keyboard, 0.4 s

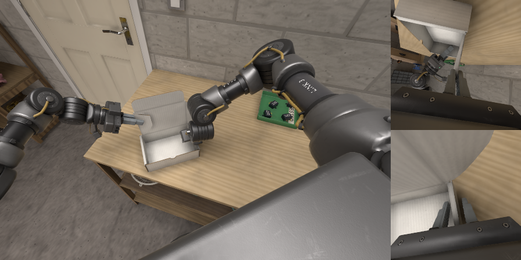R -18 636 455, -17 84 51, 95 0 32, 30. L -211 511 433, 84 50 23, -27 -1 96, 5. Base. Head -24 53. Camera 666, 0 80 61, 100 0 0

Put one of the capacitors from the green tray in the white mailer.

R> d14 r45 s20 L> x5
